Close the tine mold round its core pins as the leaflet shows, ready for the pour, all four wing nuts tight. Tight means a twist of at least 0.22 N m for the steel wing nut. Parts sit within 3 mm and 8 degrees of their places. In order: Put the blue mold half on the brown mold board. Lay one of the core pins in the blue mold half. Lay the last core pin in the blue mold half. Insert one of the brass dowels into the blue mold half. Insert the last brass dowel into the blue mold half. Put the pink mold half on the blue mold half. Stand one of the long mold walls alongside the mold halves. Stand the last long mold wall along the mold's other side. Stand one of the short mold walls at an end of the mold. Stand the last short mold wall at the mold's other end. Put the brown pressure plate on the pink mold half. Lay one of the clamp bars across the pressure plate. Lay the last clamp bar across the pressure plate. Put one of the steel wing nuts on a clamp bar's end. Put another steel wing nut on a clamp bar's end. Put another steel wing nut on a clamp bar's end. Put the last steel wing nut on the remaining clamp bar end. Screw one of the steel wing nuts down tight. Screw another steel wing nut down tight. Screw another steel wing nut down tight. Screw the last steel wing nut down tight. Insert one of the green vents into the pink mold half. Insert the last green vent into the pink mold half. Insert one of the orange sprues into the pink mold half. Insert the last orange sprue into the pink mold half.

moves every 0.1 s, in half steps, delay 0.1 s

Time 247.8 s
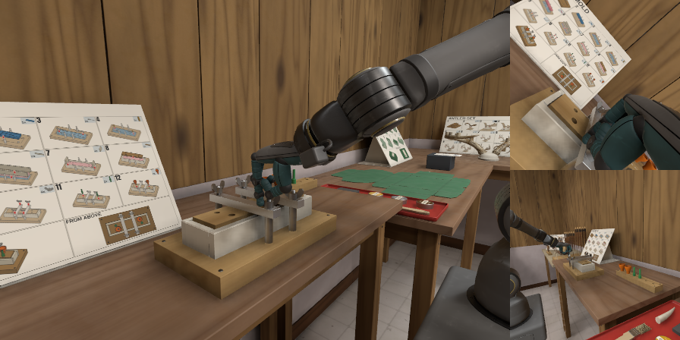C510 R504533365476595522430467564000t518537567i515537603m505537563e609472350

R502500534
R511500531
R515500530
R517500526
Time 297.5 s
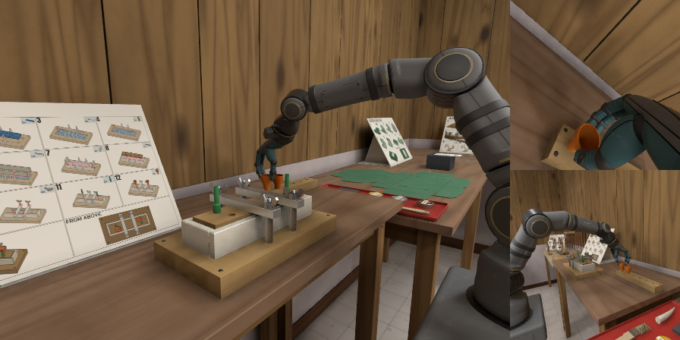C510 R510540455500600500446500584029t513517604i520559605m506559605e593484394

R494392465
R485404432
R478430397
R473452375e506470442
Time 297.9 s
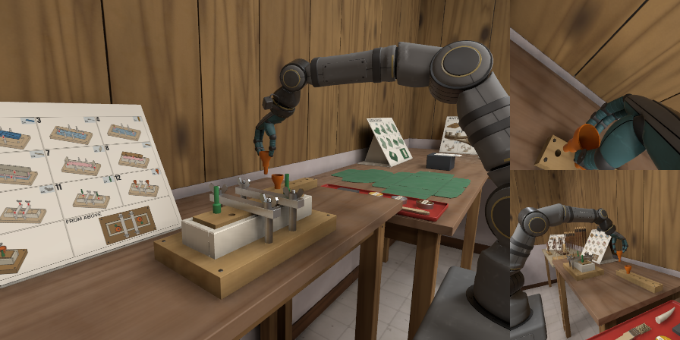C510 R509522449500600500446500584029t512517604i520559605m506559605e593482389

R472468360e506472440
R471474356e504478442
R471478354e500482446
R471480354e497488453
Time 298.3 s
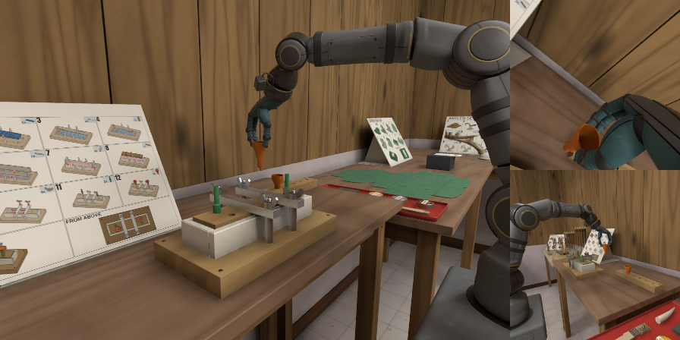C510 R504515426500600500446500584029t512517604i520559605m506559605e594477379

R471484354
R471490354
R469500354
R468510358500502500500
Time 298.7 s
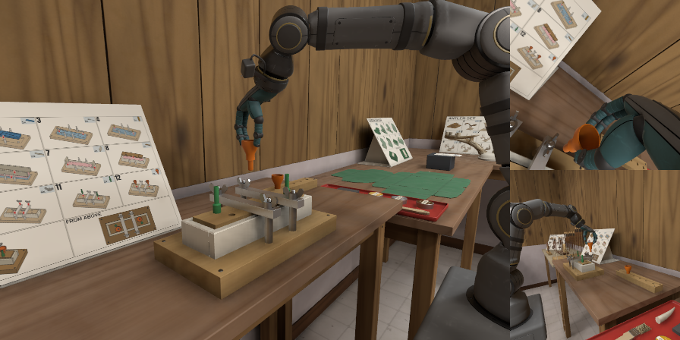C510 R499512400500600500446500584029t512517604i520559605m506559605e593475371

R468526364
R470540378
R479550409
R487552446
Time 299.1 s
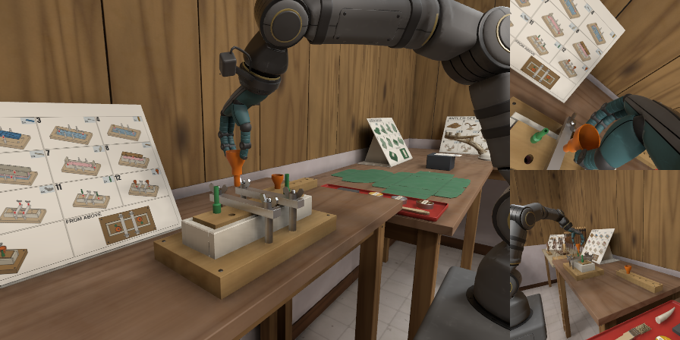C510 R493516376500600500447500585029t512517604i520559605m506559605e587477369

R496538478
Rt502509498i499495499
hold
hold
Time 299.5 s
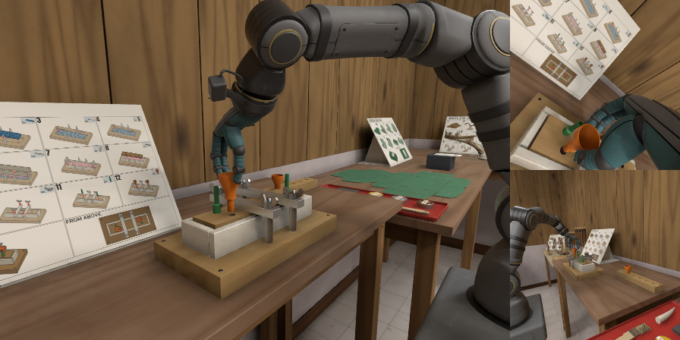C510 R492523369500600500447500585029t512517604i520559605m506559605e584478369

hold
hold
hold
R502500504498500502500
R502504504
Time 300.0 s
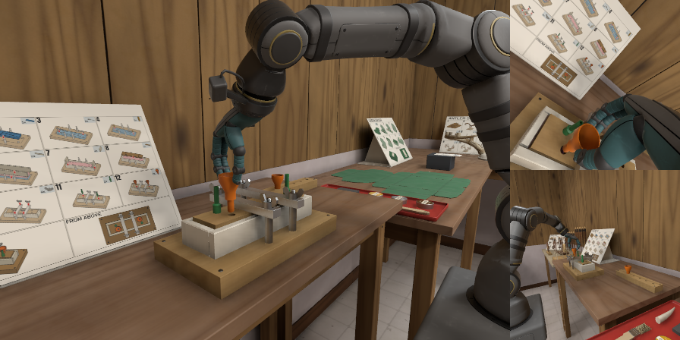C510 R492523369500600500447500585029t513517604i520559606m506559605e584478369

R502508504
R502510502
R502510502
R500512502t500509499m500497499
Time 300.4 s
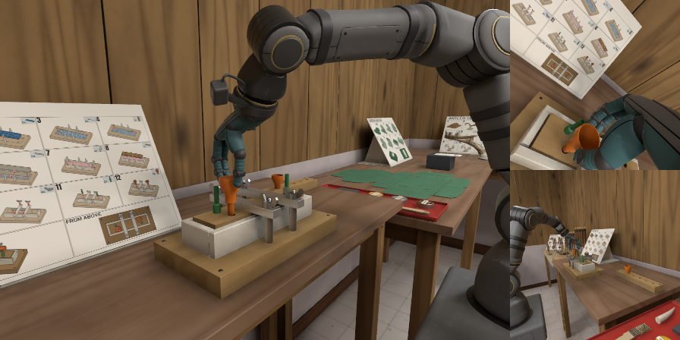C510 R492525369499600499447500585029t513517604i520559606m506559605e585477369

R500512502
R500512502
R502512502
R502512502
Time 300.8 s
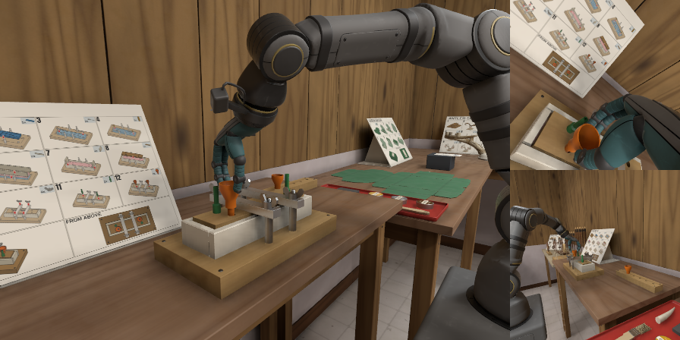C510 R492527369499600499447500585029t513517605i520559606m506559605e585477369

R502512502
R500512502
R500512502e499502508
R500510502
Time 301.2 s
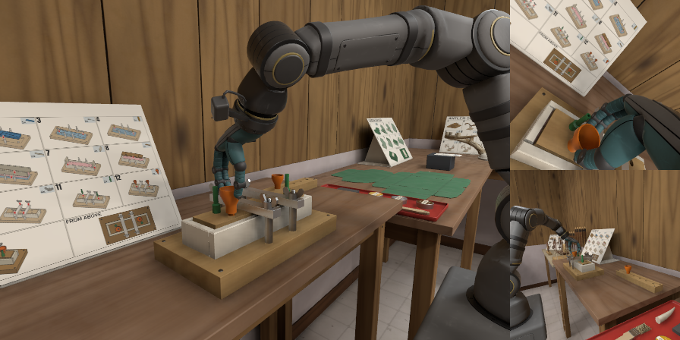C510 R492529369499600499447500585029t513517605i520559606m506559605e585477369

hold
hold
hold
Rt500504500i500497500m500499500
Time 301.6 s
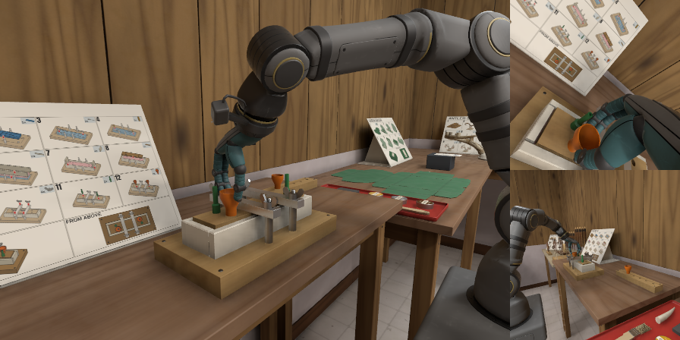C510 R492530369499600499447500585029t513517605i520559606m506559605e584478370

R502498502t501500500i500499500m500499500
R502496502t500499500i500501500m500501500
R500492502t500499500i500502500m500502500
R500476502t500498500i500503500m500503500
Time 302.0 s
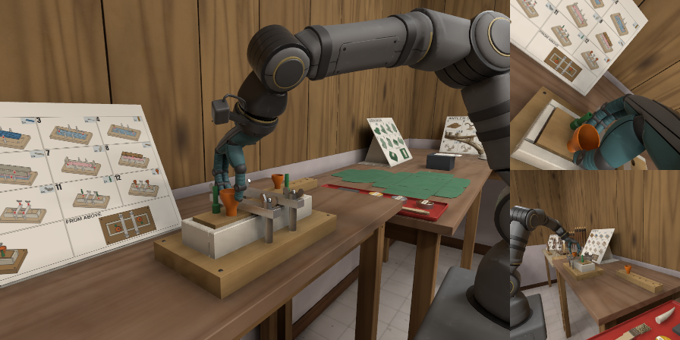C510 R492530369499600499447500585032t513515605i520560606m506560605e584478370

R500458502t500497500i500503500m500503500
R503434510t500493500i500508500m500508500
R508424523t500495500
R516430556
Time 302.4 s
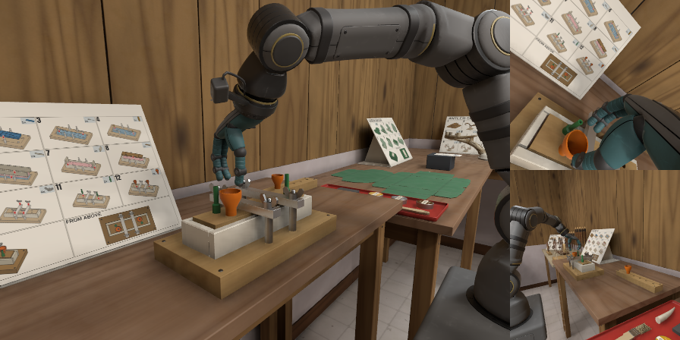C510 R492522370499600499447500585043t513511605i520566606m506566605e585477369

R525450587
R532474618
R536494634
R540506643
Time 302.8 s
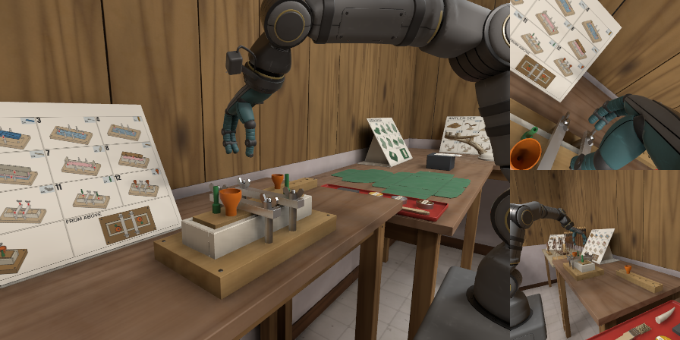C510 R496514385499600499447500585047t513509605i520569606m506569605e590475369

R541514645
R541518647
R539520645502500498500e513504533
R539520645
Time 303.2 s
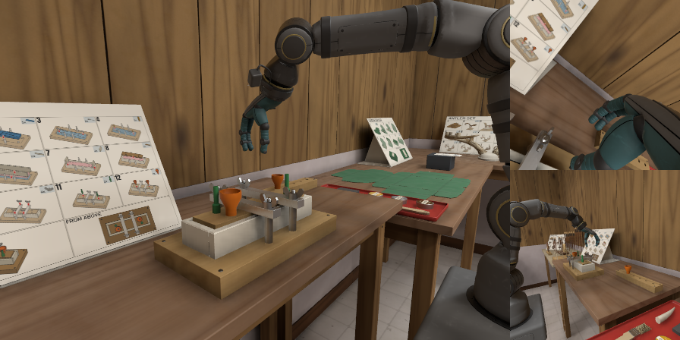C510 R503517410499600499447501584047t513509605i520569606m506569605e595474370

R541520645
R541518645
R542518643
R542522643
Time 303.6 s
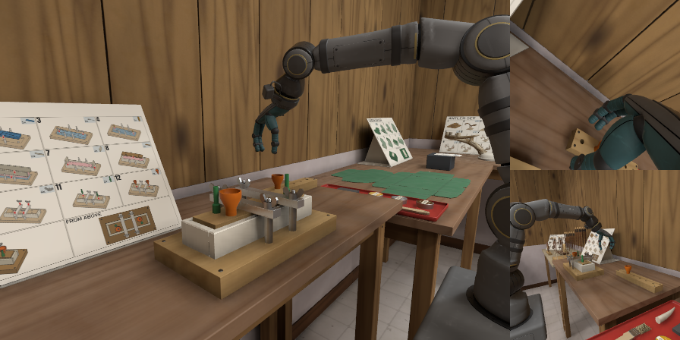C510 R510520435500600500446501584047t513509605i520569606m506569605e596476378

R542530639
R536548620
R528564597e504532557
R518568560e506524541
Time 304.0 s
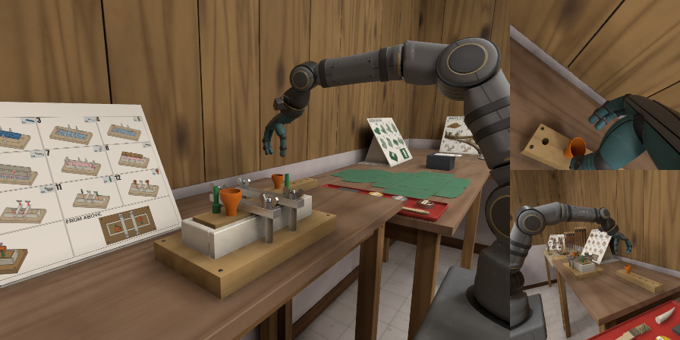C510 R517526458500600499446501584047t513509605i520569606m506569605e596481390

R509560531
R503540508
hold
hold
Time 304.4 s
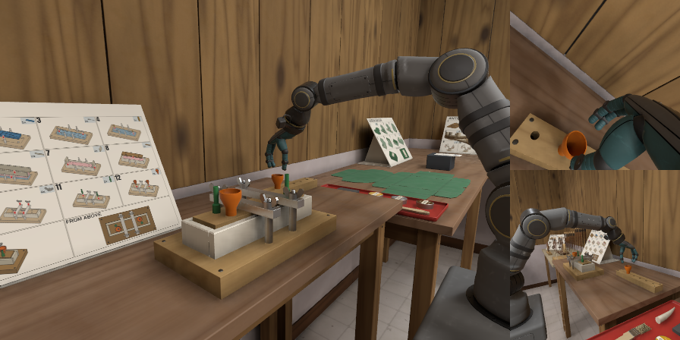C510 R518536464500600500446500584047t513509605i520569606m506569605e597485395

hold
hold
R500512500
R500526502
R500536502500498500500
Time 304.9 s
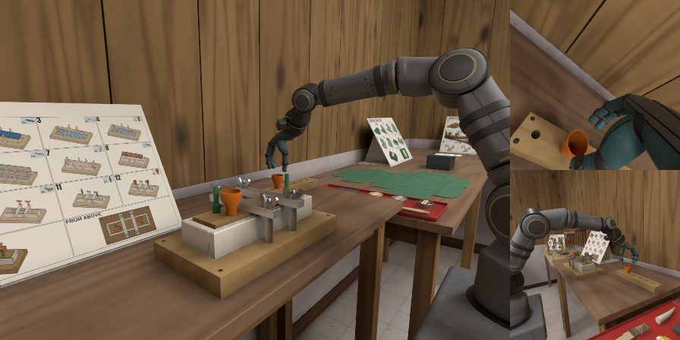C510 R518537464500600500447500584047t513509605i520569606m506569605e597484395

R500536502
R500524500
R500512500
hold
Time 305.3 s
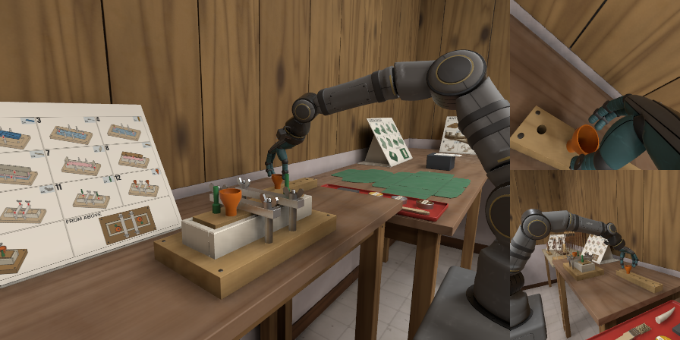C510 R518543464500600500446500584047t513509605i520569606m506569605e597485396

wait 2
Rt500504500i500498500m499497500
Rt500506500i500496500m499495500
Rt500506500m500495500
Rt500505500i500495500m500495500
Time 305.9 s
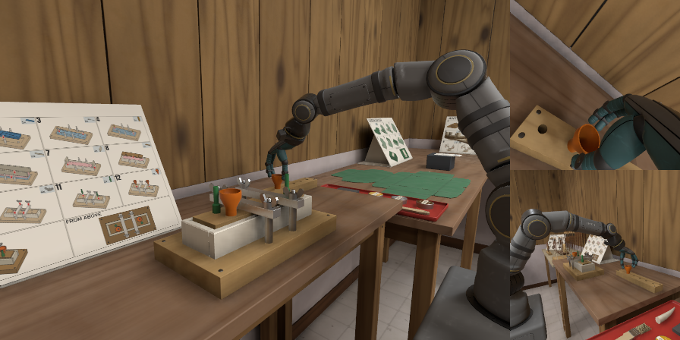C510 R518543464500600500446500584042t513512605i520568606m505567605e596485396

Rt500505500i500494500m500495500
Rt500504500i500494500m500495500
Rt500505500i500493500m500495500
Rt500502499i500498499m500499499
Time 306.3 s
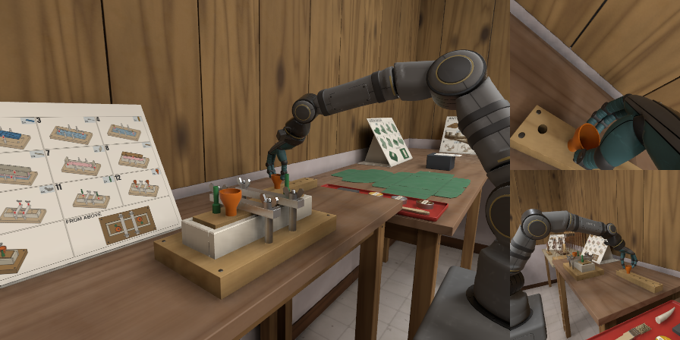C510 R518543464500600500446500584031t513517605i520561606m505561605e596485396

Rt500507498i499497499m500499499
Rt501511498i499496499m500497499
Rt501510498
hold
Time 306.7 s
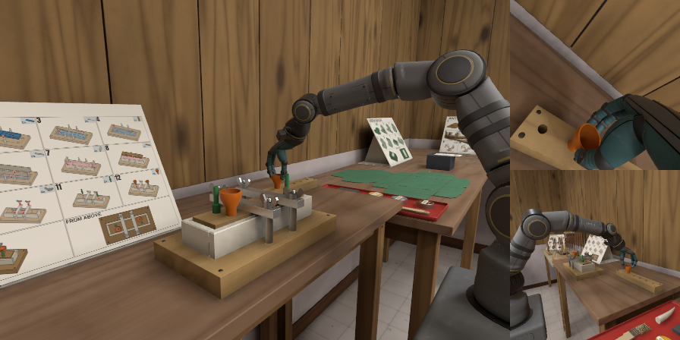C510 R518543464500600500446500584030t513518604i520561606m505560605e596485396

R500496500t500508499i500494499
R500480500
R500458500
R500426500
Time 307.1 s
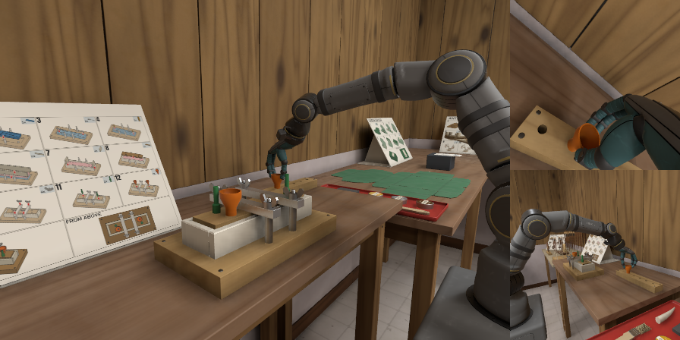C510 R518542464500600500446500584029t513518605i521560606m505560605e596485396

R500400496
R498388476
R495390453
R490410419
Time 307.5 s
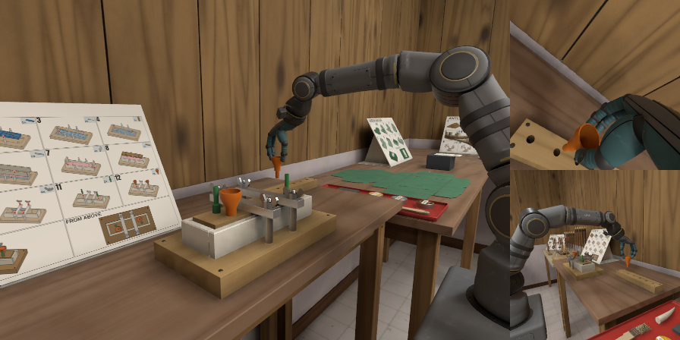C510 R518527463500600500446500584029t512518605i521560606m505560605e596483394

R487432394t502509498i499495499
R485458376
R481472367
R480486365
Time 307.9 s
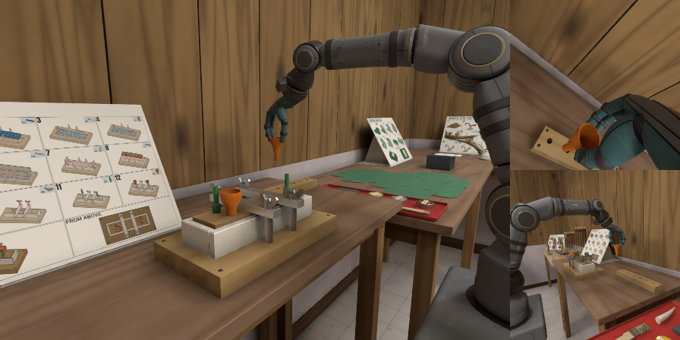C510 R516514446500600500446500584029t513518605i520560606m505560605e598477382

R480494363
R482504363
R486512366
R489526374
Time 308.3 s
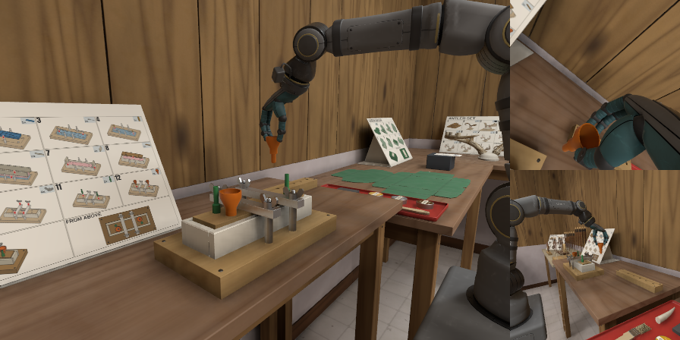C510 R513512422500600501446499584029t513518605i520560606m505560605e600473367

R493540391
R496550423
R499550456e503502470
R500536484
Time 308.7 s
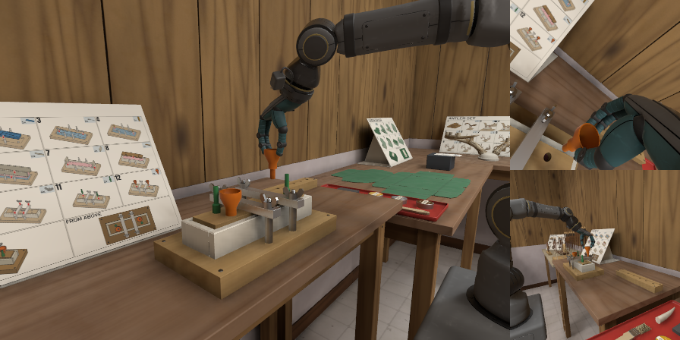C510 R511518402500600501446499584029t513518605i520560606m505560605e602472356

hold
hold
hold
hold
R502500502502500502500
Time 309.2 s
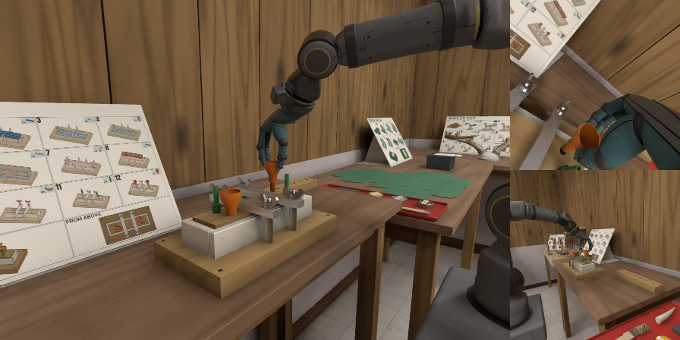C510 R511523400500600500446500584029t513518605i520560606m505560605e602472354

R504504500504500502500
R504508500
R504510500
R502512502
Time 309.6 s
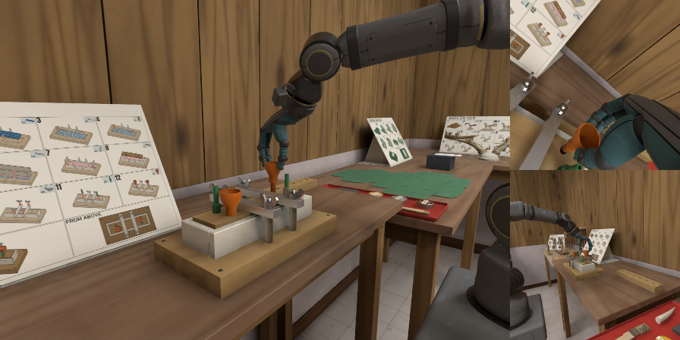C510 R512524400499600502446498584029t513518605i520560606m505560605e602473352

R500512502
R500512502
R500512502t500508499
R502514502
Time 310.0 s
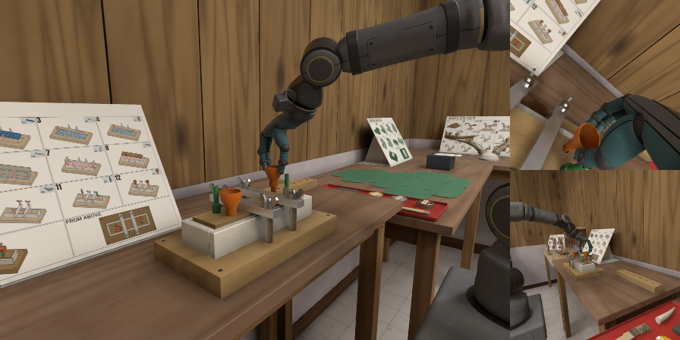C510 R512526400499600502446498584029t513518605i520560606m505560605e602473352

R500514502
R500514502
R500512502
R500512502
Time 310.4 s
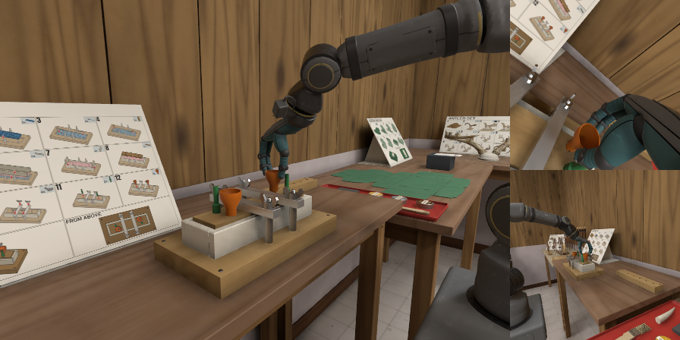C510 R512528400499600502446498584029t513518605i520560606m505560605e602473352

R500512502
hold
hold
hold
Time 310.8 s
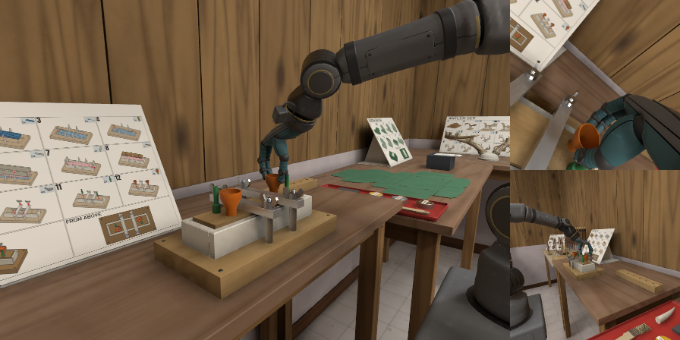C510 R512530400499600502446498584029t513518605i520560606m505560605e602472353

Rt500504499i499498499m500498499
R502498502t501500500i500499500m500499500
Rt500499500i500501500m500501500
R500492502t500499500i500502500m500502500
R500478500t500498500i500503500m500503500
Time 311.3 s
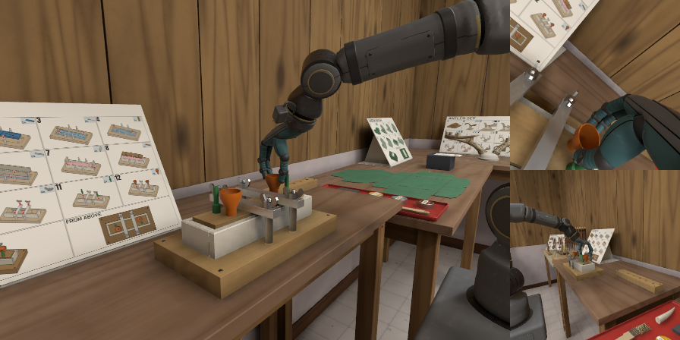C510 R512530400499600502446498584031t513517605i520561606m505560605e602473353

R500460502t500497500i500503500m500503500
R506432503500496500500t500492500i500507500m500508500
R514410505500492500500t500488500i500512500m500513500
R537396510498482498500t500487500i500513500m500514500
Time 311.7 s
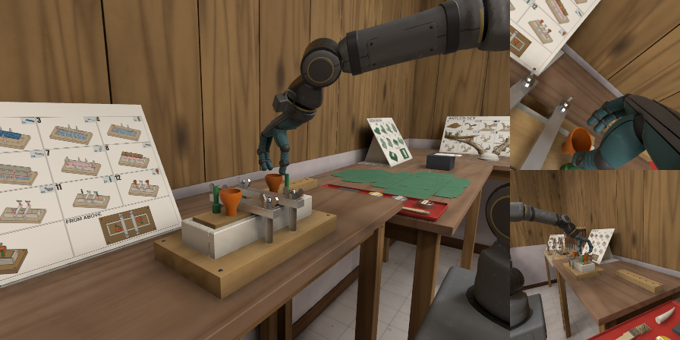C510 R512524400499600502445498584039t513513605i520565606m505565605e603473352

R561394516498472498500m500509500
R584406521498468498500
R594426524498470500500
R586456521498478500500
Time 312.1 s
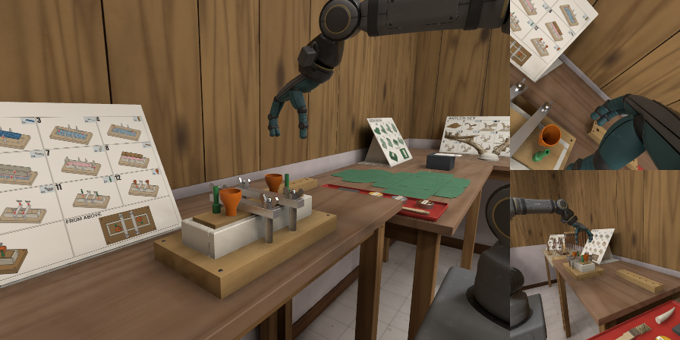C510 R521506402500600501434499575065t513501605i520578606m505578605e607473345

R568486519498486500500
R543514512498492498500
R521530508
R508528505
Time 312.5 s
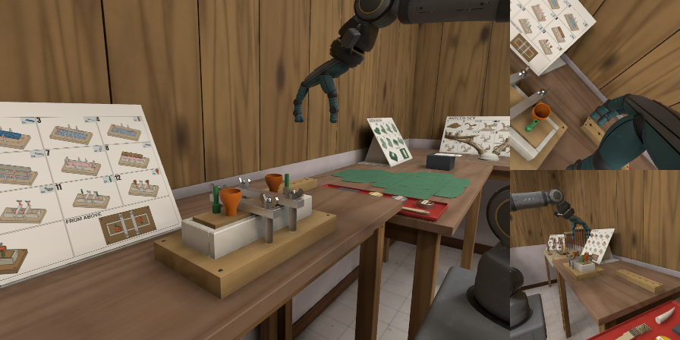C510 R534502405499600501427499568066t513500605i520578606m505578605e613475340

hold
hold
hold
hold
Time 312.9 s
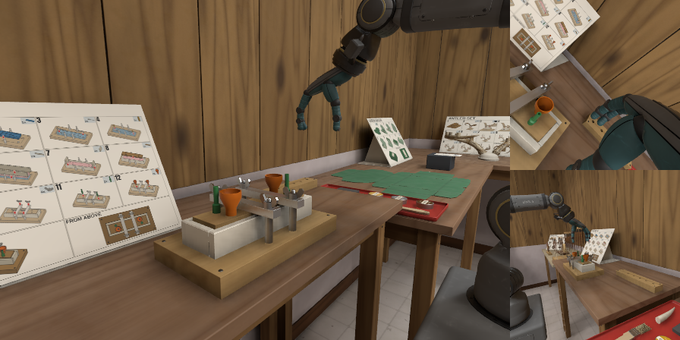C510 R535505405500600500426500567066t513500605i520578606m505578605e613475339

hold
hold
hold
hold
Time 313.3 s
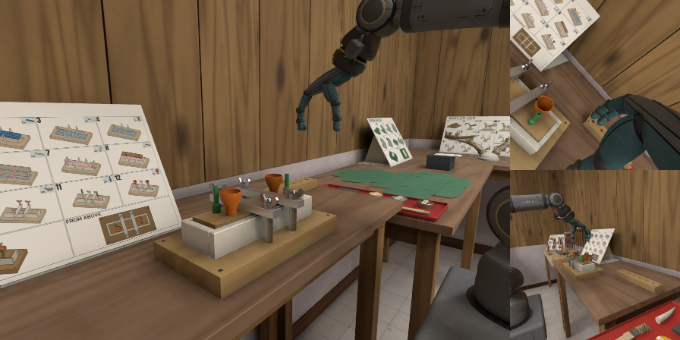C510 R535505405500600500426500568066t513500605i520578606m505578605e613475339

hold
hold
hold
hold
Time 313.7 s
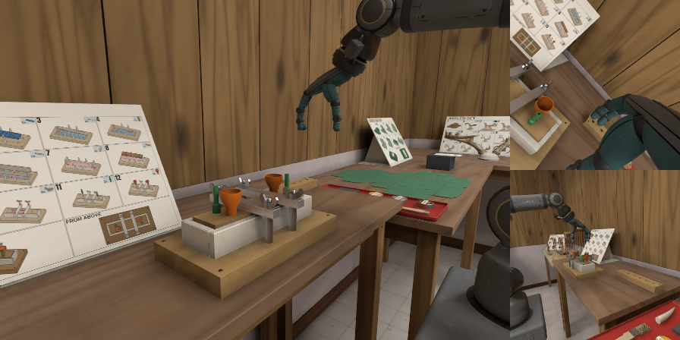C510 R535505405500600500426500568066t513500605i520578606m505578605e613475339

done
